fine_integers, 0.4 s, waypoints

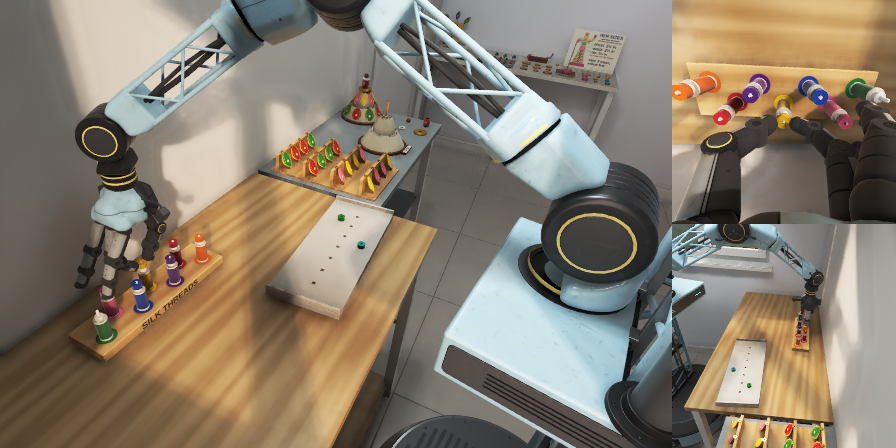R 797 286 107, -1 2 -100, -13 99 2, 15, tips 0 -21 176, 30 101 173, 0 18 178, -30 110 169. Camera 94 637 713, 44 -69 -58, -81 -58 6
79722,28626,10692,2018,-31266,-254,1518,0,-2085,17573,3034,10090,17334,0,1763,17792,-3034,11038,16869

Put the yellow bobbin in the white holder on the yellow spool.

79715,28667,10372,2023,-31274,-260,51,0,-1560,17479,3034,10053,17353,0,1081,17579,-3034,11155,16783
